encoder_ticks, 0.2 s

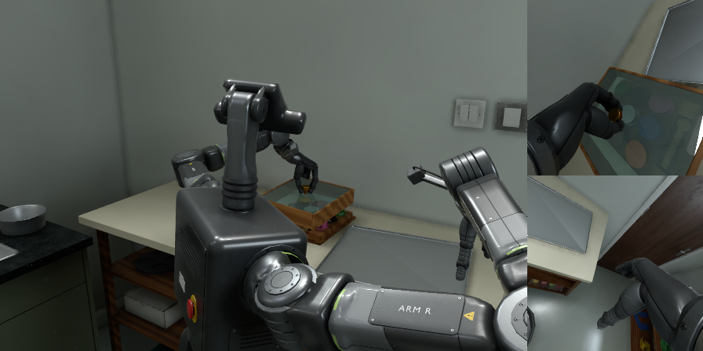R joints 119 60 -82 124 -90 81 -134, 416 -185 231, 0 0 -100, 94 34 0, 96, tips 15 -12 123, 21 106 124, 4 106 125, -13 107 122, -28 104 102. L joints 131 90 -113 84 92 -66 -6, 450 591 126, 0 0 -100, -100 -2 0, 14, tips 15 -29 124, 24 -59 126, 6 -57 125, -10 -42 56, -22 -42 51. Torso joints 238. Base. Camera -222 -781 646, 34 89 -29, 93 -36 -1
3407,2734,1114,3455,1023,2968,528,96,15,-12,123,21,106,124,4,106,125,-13,107,122,-28,104,102,3539,3077,762,3007,3094,1297,1984,14,15,-29,124,24,-59,126,6,-57,125,-10,-42,56,-22,-42,51,238,0,0,2048

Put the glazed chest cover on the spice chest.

3407,2735,1114,3455,1023,2968,528,96,15,-12,123,21,106,124,4,106,125,-13,107,122,-28,104,102,3538,3075,763,3009,3091,1299,1988,0,16,-42,121,23,-50,123,5,-53,123,-10,-42,56,-21,-41,52,238,0,0,2048
